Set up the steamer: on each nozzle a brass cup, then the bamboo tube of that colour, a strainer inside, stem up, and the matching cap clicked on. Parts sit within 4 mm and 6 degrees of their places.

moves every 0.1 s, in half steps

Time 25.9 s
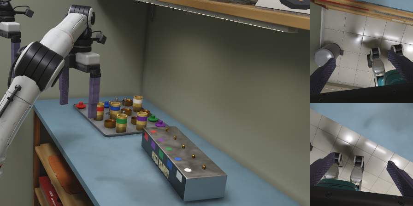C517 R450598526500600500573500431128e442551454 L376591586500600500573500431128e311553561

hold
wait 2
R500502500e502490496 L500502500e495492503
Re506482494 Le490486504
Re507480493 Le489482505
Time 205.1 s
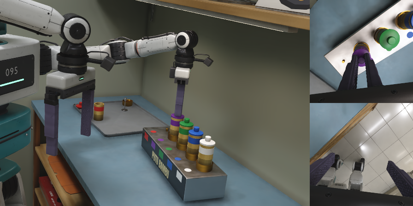C517 R457599466500600500463500407128e390514437 L528615590500600500488500401017e468571628

hold
hold
L502500499
L502498499
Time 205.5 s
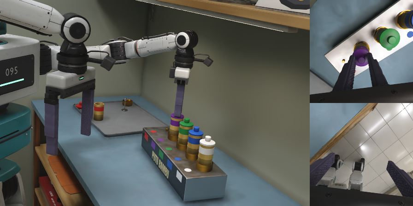C517 R457598466500600500463500407128e390514437 L528615590500600500488500401029e468571628

L499482503
L496466509501498497500
L489458528500494496500
L482462550500490496540
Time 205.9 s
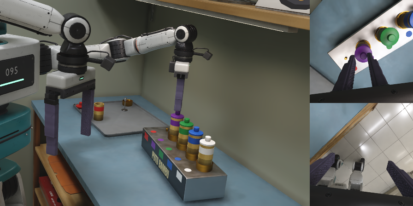C517 R457598466500600500463500407128e390514437 L527609593501600500490500400029e467569630

L473486577500484493540
L468512591499480491540
L467534597500480493540
L466546595500480493525
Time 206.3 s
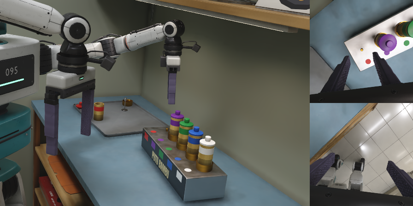C517 R457598466500600500463500407128e390514437 L521611611507600500504500400066e455572643

L466550592502480492500
L466546595502480492500
L465536598502480492500
L465526601502478492500
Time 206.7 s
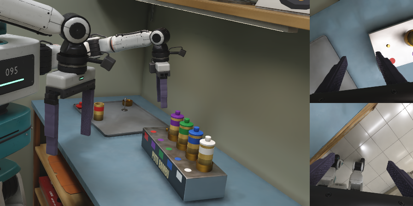C517 R457598466500600500463500407128e390514437 L514620632514599503519500402070e437574655

L464520604504478491500e422502531
L462518605504478491500e425506527
L462516605504478491500e429506519
L464516604504480491500e435504513
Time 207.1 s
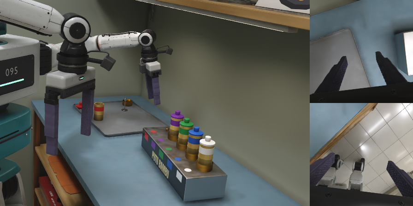C517 R457598466500600500463500407128e390514437 L506624655520598507535500406070e420575661

L463518606505478492500
L462518605505478492500
L462518605506478491500
L462516605506478491500
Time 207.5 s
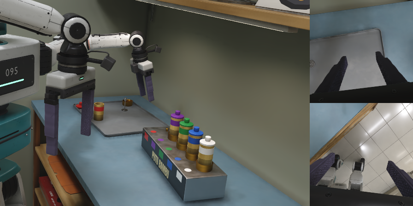C517 R457598466500600500463500407128e390514437 L499628678525596514550500413070e408575662

L462516605506478491500e463506502
L463516606506478491500e469508500
L463518606507478493500e476508499
L461516606507478493500
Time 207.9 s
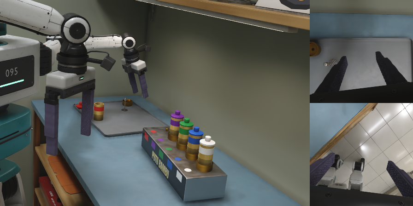C517 R457598466500600500463500407128e390514437 L491632702527594522564500423070e401576662

L461516606507478493500
L461516606507478493500
L462518605509478492500
L464522604510480494500
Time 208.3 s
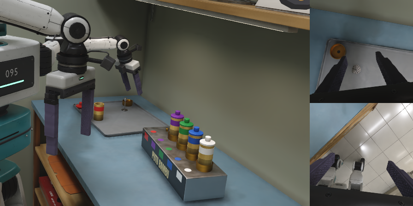C517 R457598466500600500463500407128e389515437 L482636725528591531575499434070e400577662

L466534592508482495500
L473544577507484496500
L482544554505488497500
L490536533503492498500
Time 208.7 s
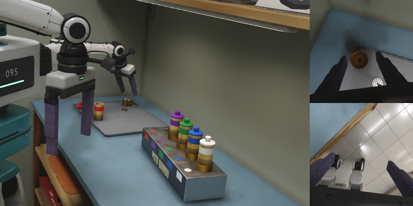C517 R457598466500600500463500407128e389515437 L476644742527588538583499444070e405580662

L495520515
hold
hold
hold
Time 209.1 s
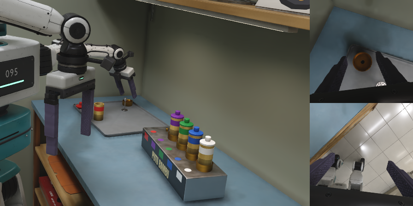C517 R457598466500600500463500407128e389515437 L475647744527588540583500445070e406581662

hold
L502502499
hold
hold
hold
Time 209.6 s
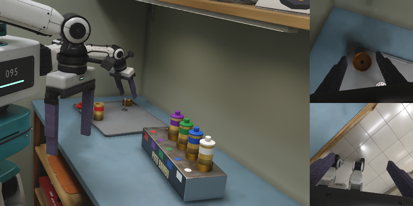C517 R457598466500600500463500407128e390515437 L476647744527588540583500445070e406581662

L502520499
L501536497
L499538498
L499530498500500500473
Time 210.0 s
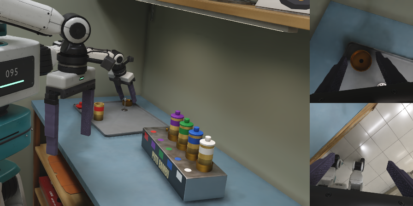C517 R457598466500600500463500407128e390515437 L475654743527588540583500445070e407583662

L500518500
L500508500
hold
hold
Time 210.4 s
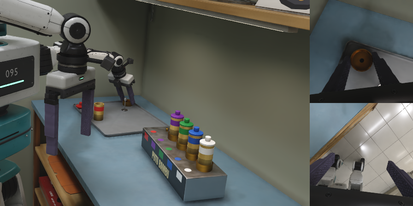C517 R457598466500600500463500407128e390515437 L476655743527588540583500445053e407584662

hold
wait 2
L501480497
L503460493500502500500
L507436481500506500500
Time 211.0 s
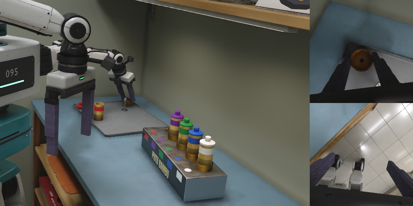C517 R457598466500600500463500407128e390515437 L476651743527588539583500444053e406582662

L512420466500510500500
L518424450500514500500e463484498
L526438436500520500500e468492499
L534462419500526500500
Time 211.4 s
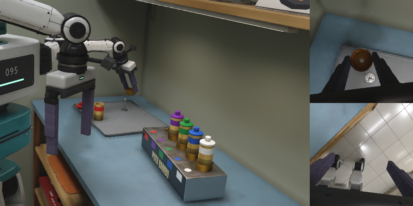C517 R457598466500600500463500407128e390513437 L480636732531588537577500436053e399578662

L539482402500530500500
L541490393500534500500
L541492389498534501500
L542494388497534499500
